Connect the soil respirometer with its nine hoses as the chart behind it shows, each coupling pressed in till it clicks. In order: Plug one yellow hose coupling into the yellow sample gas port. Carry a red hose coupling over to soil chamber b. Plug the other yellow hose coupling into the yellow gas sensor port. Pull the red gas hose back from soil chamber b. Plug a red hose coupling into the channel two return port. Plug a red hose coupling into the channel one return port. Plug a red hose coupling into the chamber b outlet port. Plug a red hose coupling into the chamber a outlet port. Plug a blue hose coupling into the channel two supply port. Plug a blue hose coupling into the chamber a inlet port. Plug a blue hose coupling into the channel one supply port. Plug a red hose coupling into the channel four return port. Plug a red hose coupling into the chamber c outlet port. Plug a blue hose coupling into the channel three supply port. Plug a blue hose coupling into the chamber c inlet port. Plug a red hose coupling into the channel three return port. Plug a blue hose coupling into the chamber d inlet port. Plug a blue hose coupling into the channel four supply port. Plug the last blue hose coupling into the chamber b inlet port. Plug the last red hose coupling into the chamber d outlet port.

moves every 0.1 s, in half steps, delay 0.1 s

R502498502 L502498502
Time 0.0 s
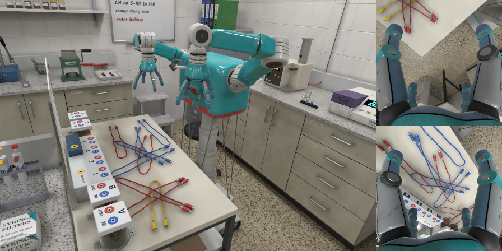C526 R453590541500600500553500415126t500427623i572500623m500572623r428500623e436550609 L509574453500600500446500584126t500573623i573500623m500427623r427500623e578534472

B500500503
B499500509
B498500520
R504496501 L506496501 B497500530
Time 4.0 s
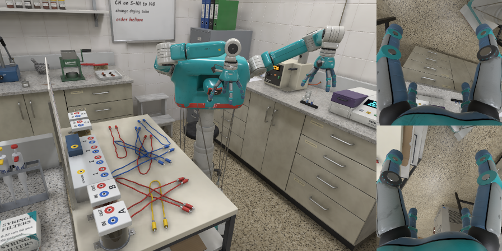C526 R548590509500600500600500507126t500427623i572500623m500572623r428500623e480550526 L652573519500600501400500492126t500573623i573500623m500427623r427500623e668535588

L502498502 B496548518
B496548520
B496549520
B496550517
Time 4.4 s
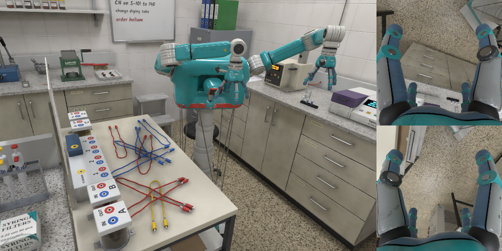C526 R553590510500600500599500512126t500427623i572500623m500572623r428500623e484550523 L656573525500600501401500487126t500573623i573500623m500427623r427500623e668535595

B496551518
B496552517
B495553515
B495553515
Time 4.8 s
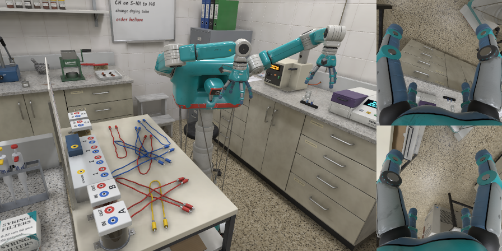C526 R557590511500600500599500516126t500427623i572500623m500572623r428500623e487550521 L659574530500600501402500483126t500573623i573500623m500427623r427500623e668535601

B495553520
B496554517
B496555511
B496556507
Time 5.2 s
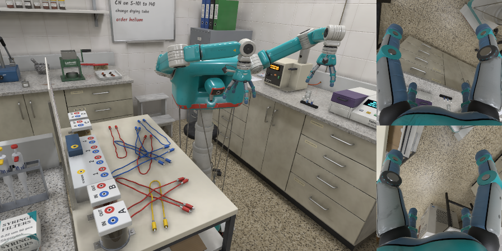C526 R562590512500600500597500522126t500427623i572500623m500572623r428500623e492550518 L663574537500600501403500477126t500573623i573500623m500427623r427500623e668535609

B496556505
B495556508
B495557507
B495557509
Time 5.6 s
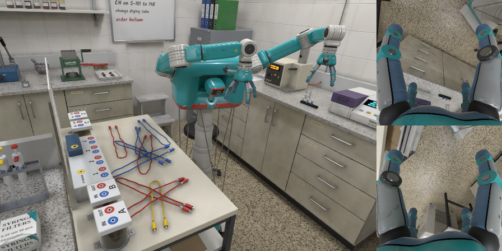C526 R563590512500600500597500523126t500427623i572500623m500572623r428500623e492550518 L664574538500600501403500476126t500573623i573500623m500427623r427500623e668535610

B496557508
hold
B497558495
L498498498
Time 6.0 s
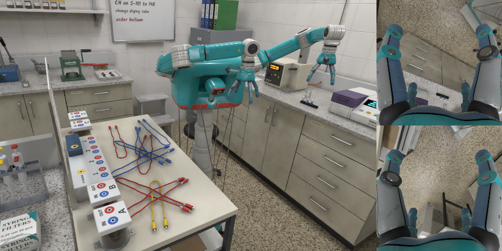C526 R566590513500600500597500526126t500427623i572500623m500572623r428500623e495550516 L666574542500600501404500473126t500573623i573500623m500427623r427500623e668535613

B495559493
B494558500
L499496504 B494556521
B495556525
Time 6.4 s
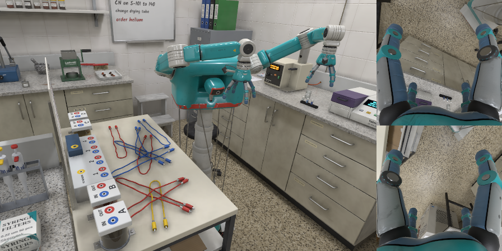C526 R564590513500600500597500525126t500427623i572500623m500572623r428500623e494550517 L664573542500600501404500474126t500573623i573500623m500427623r427500623e668535613

B496558506
B496559496
B495559502
B495559509
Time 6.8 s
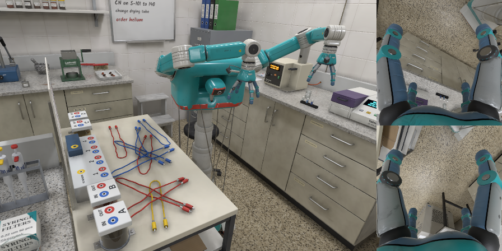C526 R566591513500600500596500526126t500427623i572500623m500572623r428500623e495550516 L665573542500600501404500473126t500573623i573500623m500427623r427500623e668535614

B495558514
B495559513
B495560508
B495560510
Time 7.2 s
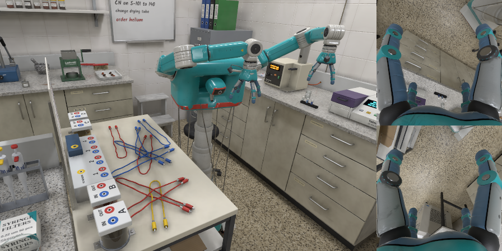C526 R569590514500600500596500529126t500427623i572500623m500572623r428500623e498550515 L667574546500600501405500470126t500573623i573500623m500427623r427500623e667535618

B495560513
B495561508
B495562504
B495562507
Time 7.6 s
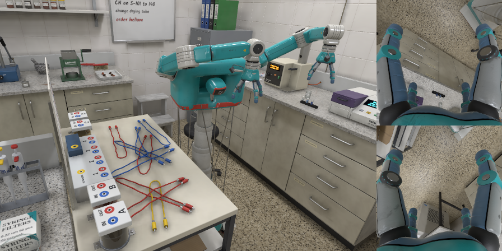C526 R571590515500600500595500532126t500427623i572500623m500572623r428500623e500550514 L669573550500600500406500467126t500573623i573500623m500427623r427500623e667535622

B495562509
B495562506
B495563503
B494563504
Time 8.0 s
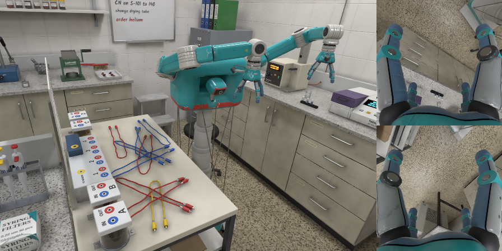C526 R573590516500600500594500534126t500427623i572500623m500572623r428500623e502550513 L670573553500600500406500465126t500573623i573500623m500427623r427500623e666535624

B494563505
hold
hold
B499564497
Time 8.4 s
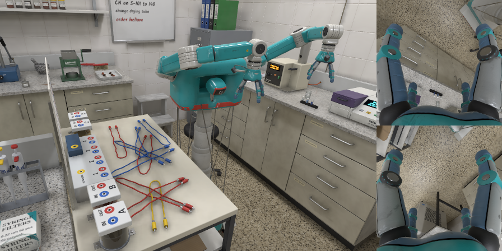C526 R574590517500600500593500536126t500427623i572500623m500572623r428500623e504550513 L671573556500600501407500464126t500573623i573500623m500427623r427500623e666535627

B508564494
B521564483
L505502489 B532563480
B542562479
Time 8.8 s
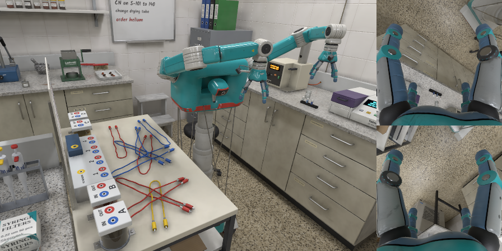C526 R581590508500600500592500538126t500427623i572500623m500572623r428500623e510550502 L676573550500600500408500461126t500573623i573500623m500427623r427500623e669535620

B549561478
L498496502 B556560477
B559559477
B559558477
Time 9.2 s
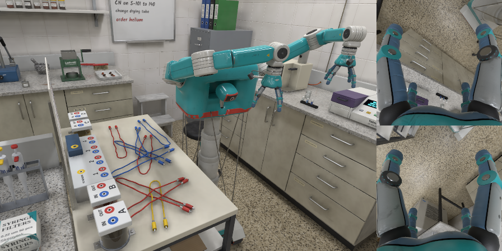C526 R591590485500600500592500538126t500427623i572500623m500572623r428500623e520550479 L686573527500600500408500461126t500573623i573500623m500427623r427500623e679535597

B555557477
B549556477
B542556476
B531555476
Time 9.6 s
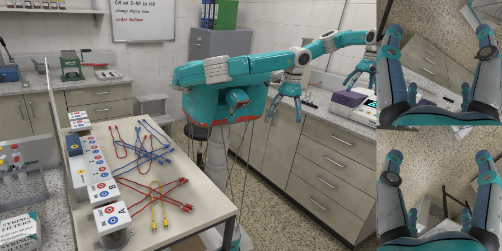C526 R600590464500600500592500538126t500427623i572500623m500572623r428500623e529550458 L695573505500600501408500461126t500573623i573500623m500427623r427500623e688535576

B518555476
hold
R495494509 B499555472
B496554479
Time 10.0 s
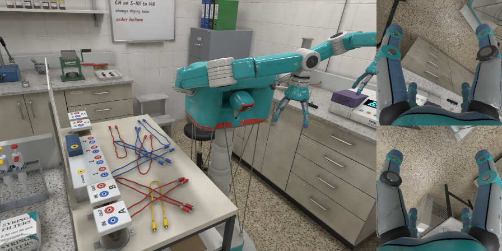C526 R597590457500600500594500534126t500427623i572500623m500572623r428500623e527549454 L694573494500600501406500465126t500573623i573500623m500427623r427500623e691534565

B495552486
B496552479
B496551477
B496550468
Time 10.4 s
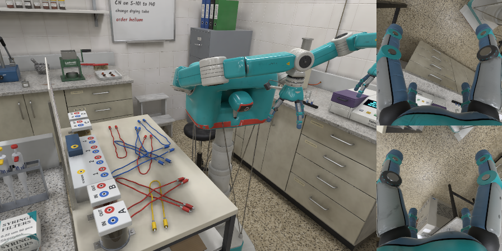C526 R593590455500600500596500529126t500427623i572500623m500572623r428500623e522550456 L692573487500600500405500470126t500573623i573500623m500427623r427500623e692535558

B496549459
R498498498 L498498498 B496547461
B496546455
L500498500 B496544448
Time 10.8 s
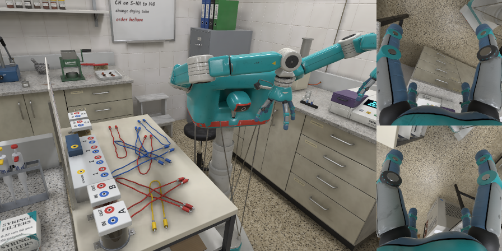C526 R580590452500600500599500515126t500427623i572500623m500572623r428500623e510550463 L682573469500600500401500484126t500573623i573500623m500427623r427500623e692535540

L496498499 B497542447
R498498500 B498540442
B498538429
L502498500 B498536416
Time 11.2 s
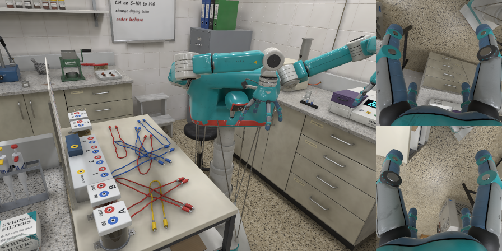C526 R568590451500600500600500502126t500427623i572500623m500572623r428500623e500550471 L672573454500600501400500497126t500573623i573500623m500427623r427500623e691534523

B499496523
L498498502 B498489552
hold
L501496510
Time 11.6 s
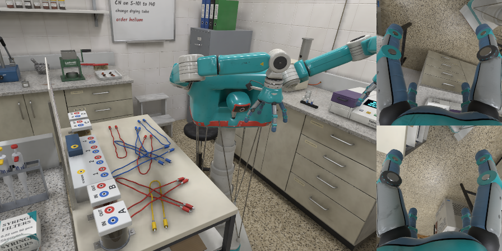C526 R575590452500600500600500508126t500427623i572500623m500572623r428500623e506550467 L678574462500600500400500491126t500573623i573500623m500427623r427500623e693535531

R493500493
hold
hold
hold
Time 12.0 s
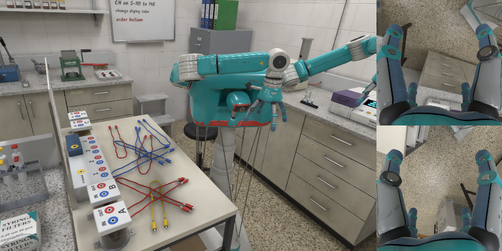C526 R574590451500600500600500507126t500427623i572500623m500572623r428500623e505550468 L678574461500600501400500491126t500573623i573500623m500427623r427500623e693535531

L498496502
hold
hold
hold
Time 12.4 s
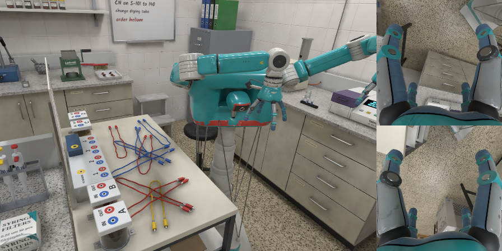C526 R574590451500600500600500507126t500427623i572500623m500572623r428500623e505550468 L677574461500600501400500492126t500573623i573500623m500427623r427500623e693535531

B500500500
hold
hold
hold
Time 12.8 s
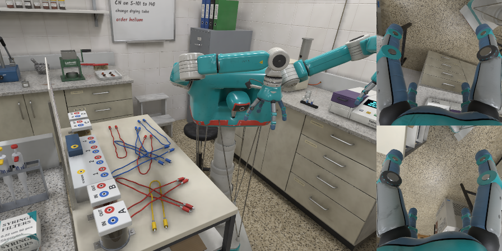C526 R574590452500600500600500507126t500427623i572500623m500572623r428500623e505550468 L677574461500600501400500492126t500573623i573500623m500427623r427500623e693535531

hold
B501500501
B501500505
B501500509
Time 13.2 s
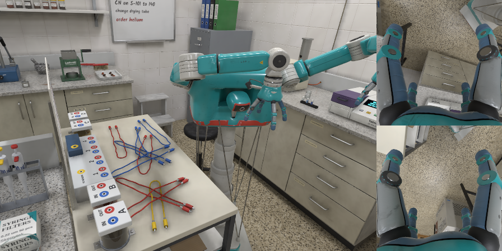C526 R574590452500600500600500508126t500427623i572500623m500572623r428500623e505550468 L677574461500600501400500491126t500573623i573500623m500427623r427500623e693535531

B500500512
B500500510
B496501495
B486501493
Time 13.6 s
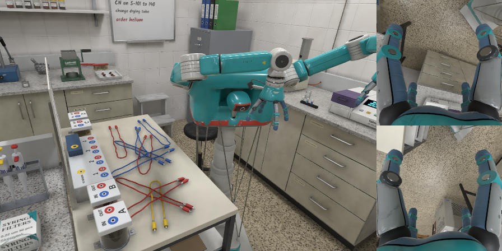C526 R576590452500600500600500509126t500427623i572500623m500572623r428500623e507550468 L679574464500600501401500490126t500573623i573500623m500427623r427500623e693535534

B476501493
B476501493
B485501492
B493501487
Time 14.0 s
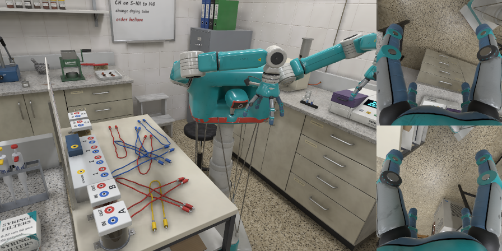C526 R574589463500600499600500509126t500427623i572500623m500572623r428500623e505549476 L677573474500600500400500490126t500573623i573500623m500427623r427500623e692535541

B495502478
L499500492 B492502463
R499494510 B489501451
R497492512 L497492512 B488499441
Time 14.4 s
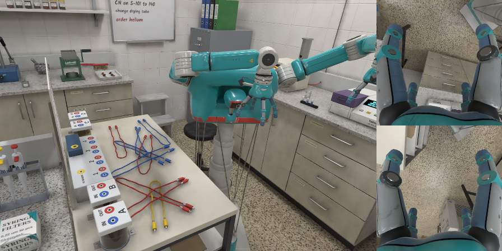C526 R565590463500600500600500499126t500427623i572500623m500572623r428500623e498550485 L669574464500600501400500500126t500573623i573500623m500427623r427500623e690534532

L498498500 B487498431
B486497422
R496500499 B486497420
R501496506 B488494428
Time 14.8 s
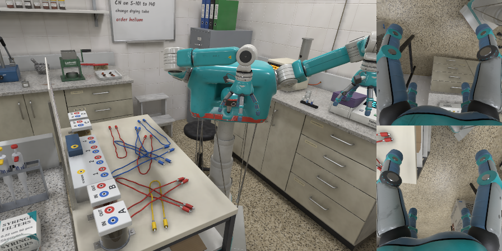C526 R548590469500600500598500481126t500427623i572500623m500572623r428500623e486550503 L650574451500600501402500518126t500573623i573500623m500427623r427500623e684534514

B490491438
B493490449
B496489464
hold
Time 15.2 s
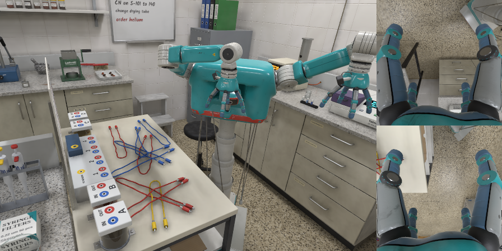C526 R537590474500600500595500470126t500427623i572500623m500572623r428500623e480550515 L636574444500600501404500530126t500573623i573500623m500427623r427500623e677534503

R504498501 L504498503
R506496503 L507496505
hold
hold
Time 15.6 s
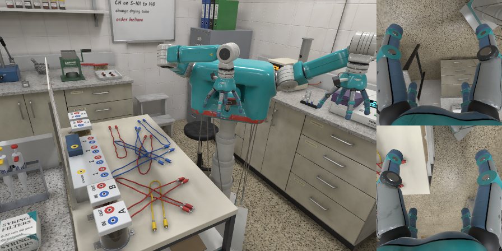C526 R537590475500600500595500468126t500427623i572500623m500572623r428500623e480550516 L636573444500600500405500531126t500573623i573500623m500427623r427500623e677535502

hold
hold
hold
B500500500
